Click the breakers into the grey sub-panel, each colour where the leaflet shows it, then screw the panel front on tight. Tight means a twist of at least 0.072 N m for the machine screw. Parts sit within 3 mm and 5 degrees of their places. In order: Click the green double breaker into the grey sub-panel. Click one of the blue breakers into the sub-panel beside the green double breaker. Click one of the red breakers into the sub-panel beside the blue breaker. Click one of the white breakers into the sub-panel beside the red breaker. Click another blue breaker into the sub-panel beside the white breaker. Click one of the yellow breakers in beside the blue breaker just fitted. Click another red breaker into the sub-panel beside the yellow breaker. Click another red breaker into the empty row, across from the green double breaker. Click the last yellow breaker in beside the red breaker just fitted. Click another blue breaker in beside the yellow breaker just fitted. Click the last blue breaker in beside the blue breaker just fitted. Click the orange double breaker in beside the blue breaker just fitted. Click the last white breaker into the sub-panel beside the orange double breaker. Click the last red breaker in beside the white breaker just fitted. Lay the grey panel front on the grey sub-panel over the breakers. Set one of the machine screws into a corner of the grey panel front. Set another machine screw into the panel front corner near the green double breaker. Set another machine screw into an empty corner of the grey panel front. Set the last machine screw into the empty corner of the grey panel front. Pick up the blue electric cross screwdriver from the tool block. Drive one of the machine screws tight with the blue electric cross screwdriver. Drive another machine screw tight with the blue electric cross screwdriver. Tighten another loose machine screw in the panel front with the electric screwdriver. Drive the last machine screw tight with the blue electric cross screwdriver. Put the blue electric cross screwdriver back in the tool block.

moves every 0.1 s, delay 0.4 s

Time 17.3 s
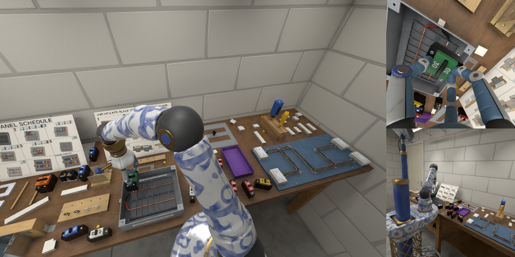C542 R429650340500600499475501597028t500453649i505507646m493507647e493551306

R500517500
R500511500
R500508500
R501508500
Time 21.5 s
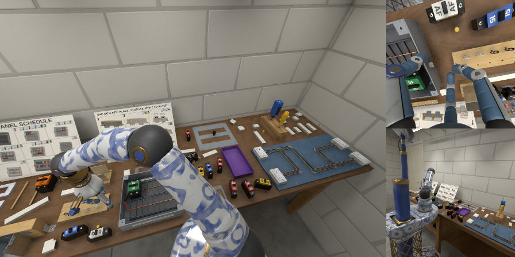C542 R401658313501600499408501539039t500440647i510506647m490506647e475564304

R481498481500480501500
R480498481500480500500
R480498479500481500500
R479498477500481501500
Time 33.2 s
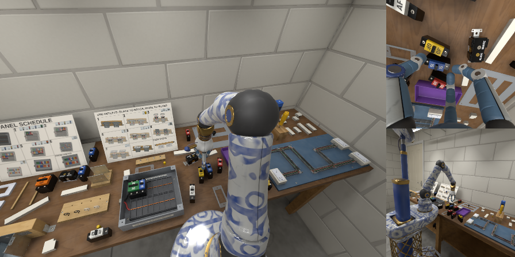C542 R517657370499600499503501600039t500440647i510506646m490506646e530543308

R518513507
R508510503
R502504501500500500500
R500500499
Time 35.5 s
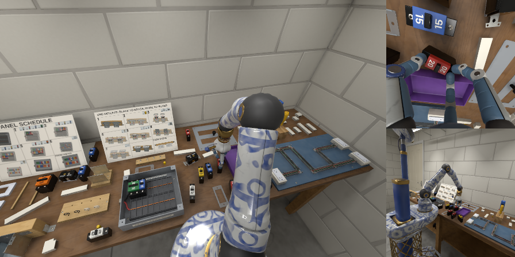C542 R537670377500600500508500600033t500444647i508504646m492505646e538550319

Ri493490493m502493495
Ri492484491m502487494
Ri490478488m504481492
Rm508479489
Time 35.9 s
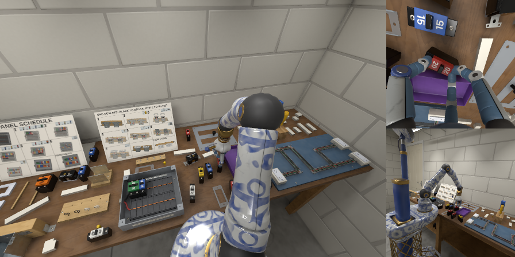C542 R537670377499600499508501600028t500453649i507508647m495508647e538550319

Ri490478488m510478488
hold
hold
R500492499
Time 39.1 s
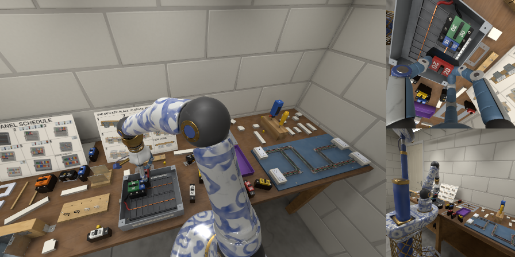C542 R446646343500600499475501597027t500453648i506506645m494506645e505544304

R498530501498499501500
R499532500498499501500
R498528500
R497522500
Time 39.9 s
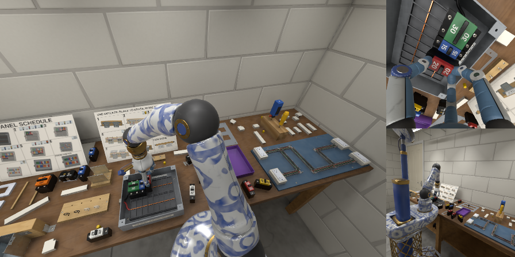C542 R444662343500600496474504596027t500453648i506506645m494506645e500551312

R501506500
R501505501
R501502503
R500500505
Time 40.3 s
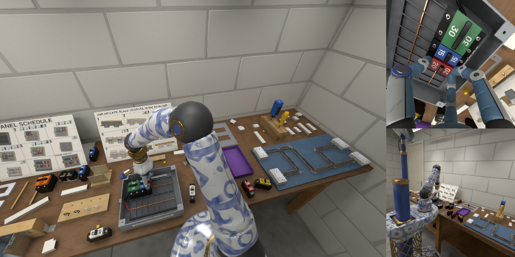C542 R444667343500600496473504596027t500452648i506506645m494506645e499553313

R501499505
hold
hold
Rt500508499i504502500m496502500
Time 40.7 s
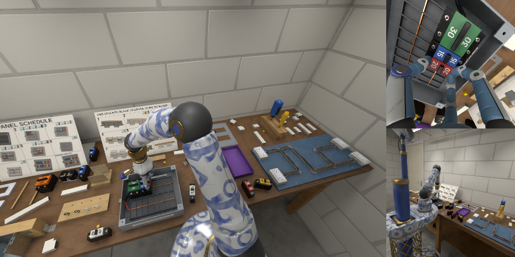C542 R444667343500600495474505596027t500451648i506504645m494504645e499553314

Rt500473497i507504500m493504500
Rt500471495i508505500m492505500
Rt500471494i507504500m493504500
Rt500497498i501500501m499500501
Rt500513502i498498502m502498502
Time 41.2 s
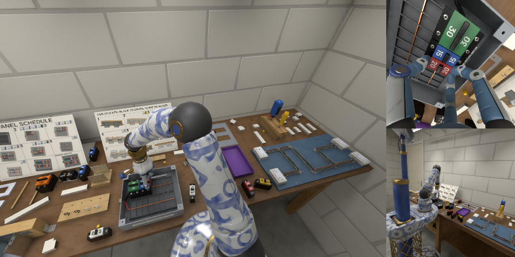C542 R444666344500600496474504596033t500446648i508505644m492505644e499553314

R500500500t500517503i496498502m504498502
Rt500513502i497498501m503498501
Ri495498501m505498501
Ri495497500m505498501
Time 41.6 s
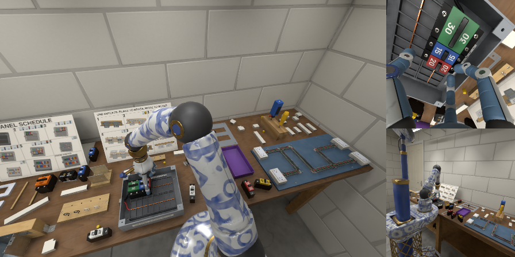C542 R444666344500600496474504596053t500427645i513508646m487507645e499553314

Ri494497499
Rm503499499
R499500499i500500499m499500499
R497491495499499500500i502501500m495502499
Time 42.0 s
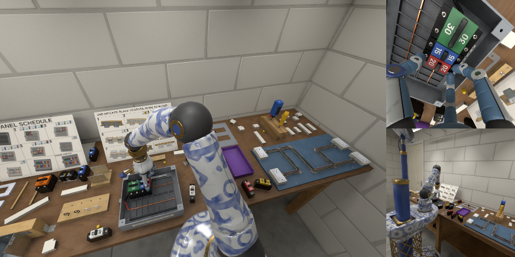C542 R443666344499600496473503596039t500439647i510506647m491505647e499553313

R494481490499497500500i503502500m496502498
R488480483500491500500m498501500
R481484476501485500500
R479489474501482500500
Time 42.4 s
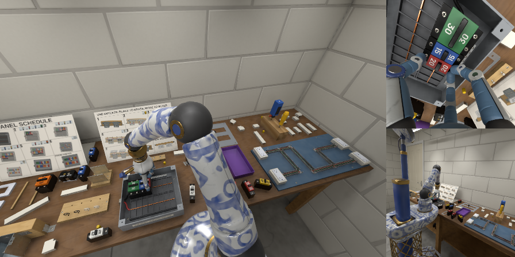C542 R443665343500600496473504596036t500440647i507504646m492505646e499552313

R481493474500481501500
R482496475500481501500
R483497476500481500500
R484498478500481500500
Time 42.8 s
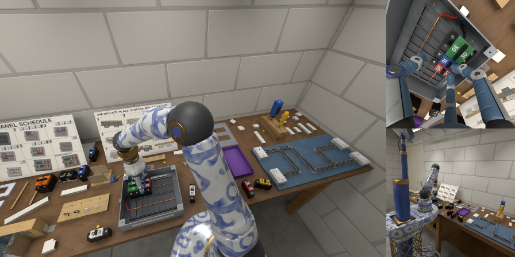C542 R437658335500600497455503589040t500440647i510506647m489506646e498550308

R485498479500481501500
R485499479500481501500
R485500480500481500500
R485501480500481500500
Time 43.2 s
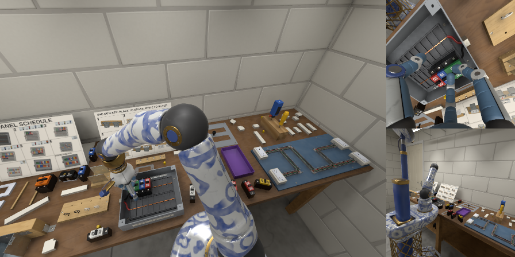C542 R429656324501600497432503573040t500440647i510506647m490506646e495550306

R485501481500482500500
R485500480500482501500e491506502
R485501479501481501500
R484500479501481501500
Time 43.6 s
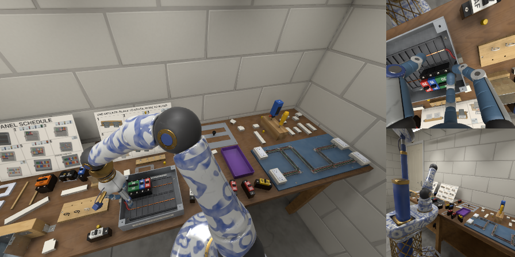C542 R423656315501600498414502551040t500440647i510506647m490506646e491551305

R483499478500481500500
R484499479500482500500
R483500479500482500500
R483500477500481500500
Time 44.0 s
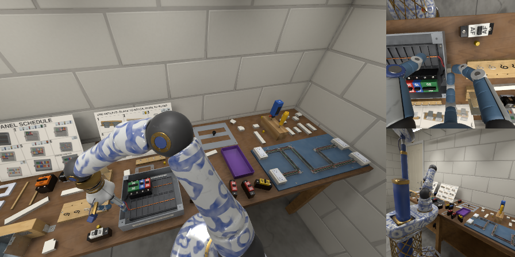C542 R416657307501600499403501525040t500440647i510506647m490506646e487554305

R482500475500481501500
R481503474501482501500
R480506475501483501500
R484512480500487500500
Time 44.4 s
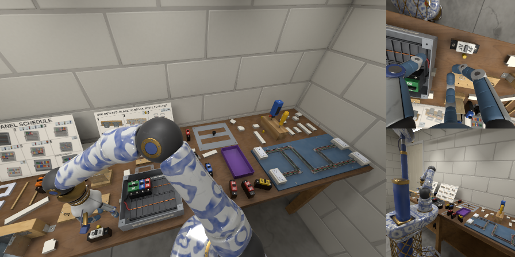C542 R409657297502600499400502497040t500440647i510506647m490506646e481558304

R491514487500493500500
R496509494
R499503498500499501500
hold
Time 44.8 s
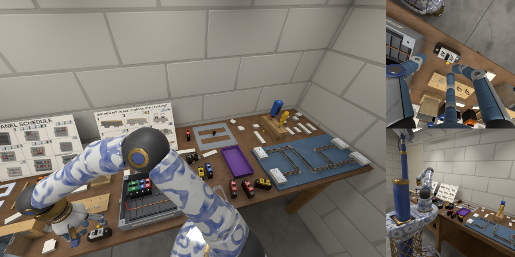C542 R401659287502600500404502473040t500440647i510506647m490506646e473563301

hold
R501506501
R502513501
R502515501
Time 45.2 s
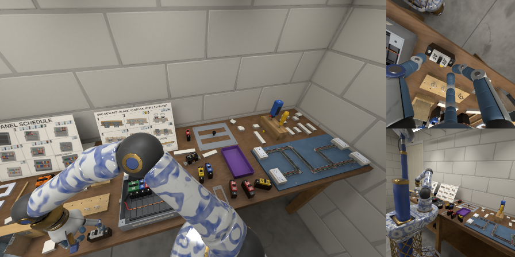C542 R400662286501600500404501470040t500440647i510506647m490506646e472564301

R501513500
R500511500
R500508500
R500504500
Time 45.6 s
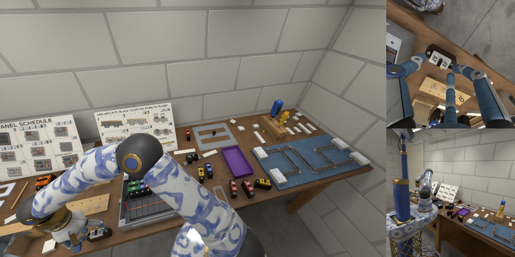C542 R401666286501600500405501470040t500440647i510506647m490506646e471566301

hold
hold
Rt500514500i494496498m507496498
Rt500526500i493496497
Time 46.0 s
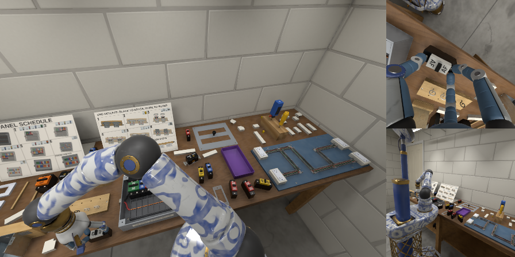C542 R401670286501600500404501470040t500440647i510506647m490506646e470567301

Rt500525500i495497498
Rt500525498i495496497m505496497
Rt500528496i493490494m508491494
Rt500531493i490485491m510485491
Rt500532490i489480488m511480488
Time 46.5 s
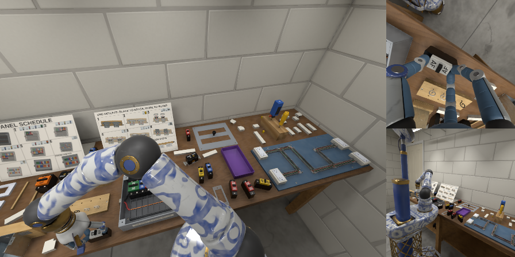C542 R401670286501600500404501470029t500451648i507506646m493506646e470567301

Rt500532490i490478488m510478488
hold
hold
hold
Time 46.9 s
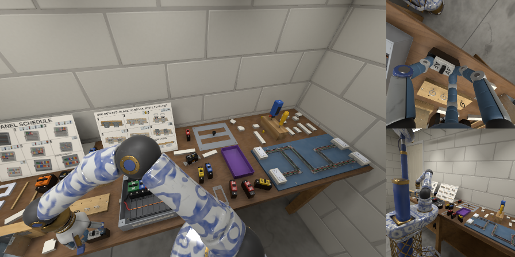C542 R401670286501600500404501470028t500455648i507509646m494509646e470567301

R501491501
R502480502
R506466507499503501500e517484503
R511458513499506501500e523479504
R516461517500511500500e525478502
R519469519500515499500
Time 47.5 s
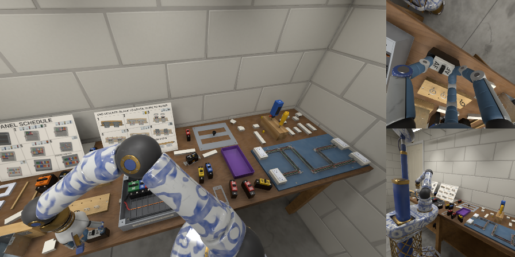C542 R401666286501600500404501470028t500454648i507508646m494508646e471565301

R521478521500518499500
R521485523500519500500
R520489523500519500500
R520492523500518499500
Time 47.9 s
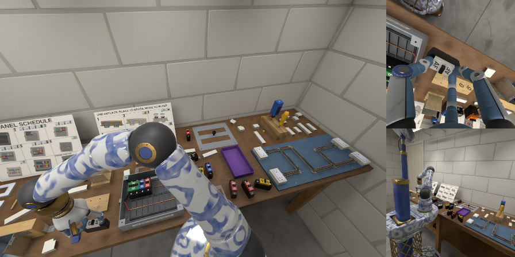C542 R407650293500600500401500485028t500454648i507508646m494508646e482556302

R519494521499518499500
R518497520499518499500
R518498520500518500500
R519500520500518500500
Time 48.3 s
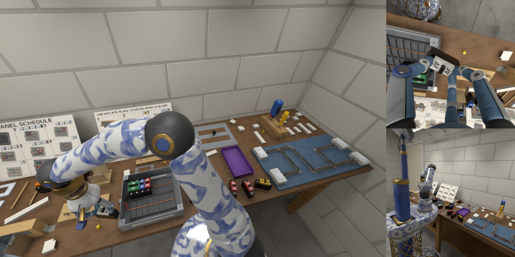C542 R416645303500600500401500513028t500454648i507508646m494508646e491550302

R519500520500519499500
R517500520500519499500
R517500520500518499500
R519500520500518499500
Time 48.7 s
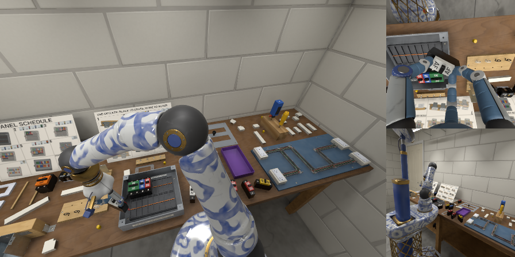C542 R423645311499600499408500539028t500454648i507508646m494508646e497546301

R519499521500518500500
R519500521500518500500
R520500521500518499500
R521500522500519499500
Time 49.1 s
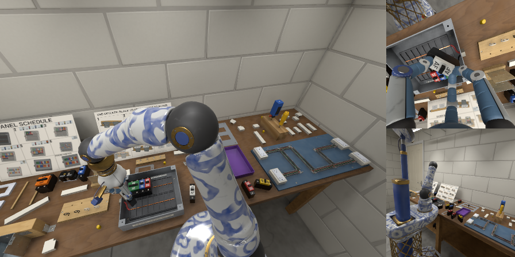C542 R431645320500600499423501563028t500454648i507508646m494508646e501545301

R521500522500518499500
R522500523500518500500
R522500525500518500500
R522499526500517499500
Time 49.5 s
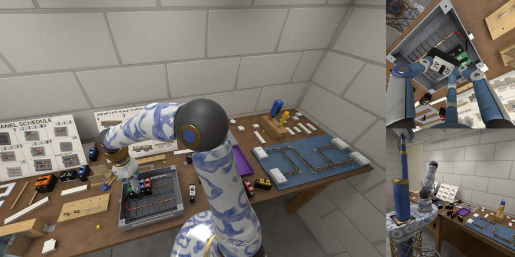C542 R439645329500600499443501582028t500454648i507508646m494508646e505543301

R519500522500513499500
R515500517501509500500
R509500509501505500500
hold
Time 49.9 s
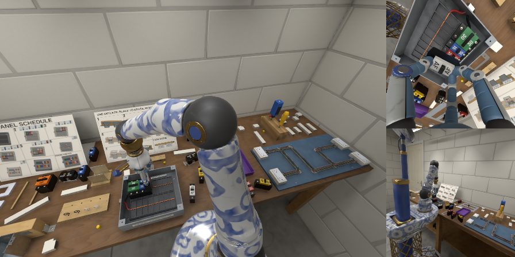C542 R449645340500600498466502594028t500454648i507508646m494508646e508542302

R500500500
hold
R500501500
R498511500499500500500
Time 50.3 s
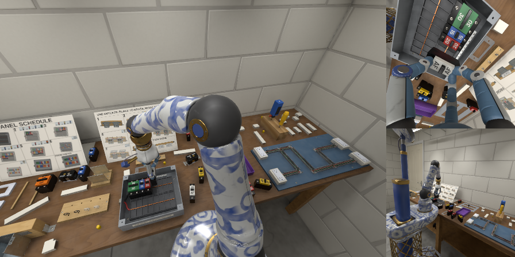C542 R453645344500600499475501597028t500454648i507508646m494508646e509542302

R497522500
R497530500499500501500
R498533499
R497529498
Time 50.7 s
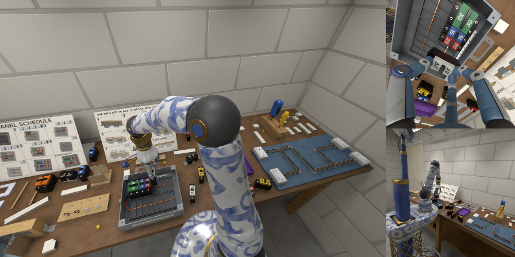C542 R452647344500600499475501597028t500454648i507508646m494508646e509543303

R496523499
R498515499e497507510
R500510499e499505508
R501509500e498504505
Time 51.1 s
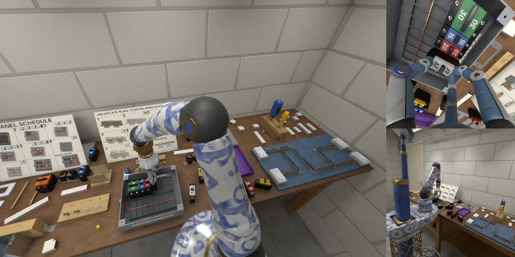C542 R451661344499600498475502597028t500454648i506508646m494508646e504548309

R500509500
R501507500
R501506500
R501503503500500500500
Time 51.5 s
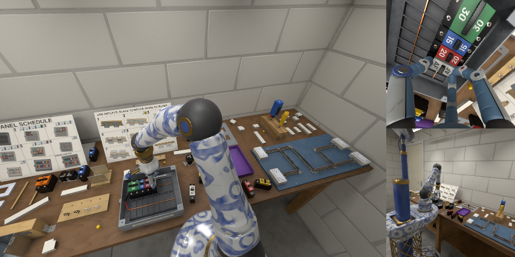C542 R450666344499600498475502597028t500454648i506508646m494508646e503550312

R500500506
R500499506
hold
hold
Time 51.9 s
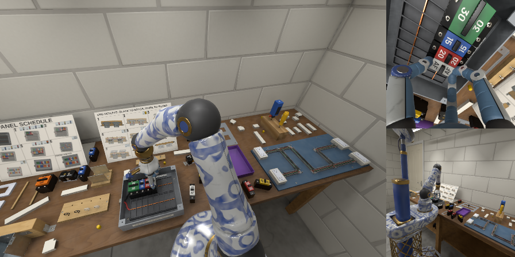C542 R450667344499600497475503597027t500454648i507507646m494507645e503551313

Rt500512499i504502500m496502500
Rt500473497i507504500m493504500
Rt500471495i508505499m492505499
Rt500471495i507504500m492504500
R500500500t500494498i501500501m499500501
Rt500511502i497497502m502497502
